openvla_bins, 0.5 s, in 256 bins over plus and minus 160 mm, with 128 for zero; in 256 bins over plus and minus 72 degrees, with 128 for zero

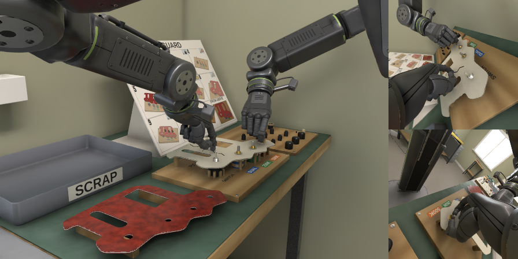R 155 30 811, -3 98 20, -25 19 -95, 3, tips 14 28 90, 15 51 90, 5 36 58, -8 34 52, -18 33 47. L 3 51 713, -9 92 37, -52 27 -81, 0, tips 27 -66 80, 24 -92 102, 5 -33 54, -8 -32 50, -19 -32 46. Base. Camera 273, 1 -96 -26

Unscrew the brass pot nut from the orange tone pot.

127 128 128 127 164 137 19 127 121 131 127 134 130 128 128 130 128 128 129 128 128 128 128 128 128 128 128 128 1 128 128 128 128 128 128 128 128 128 128 128 128 128 128 128 128 128 128
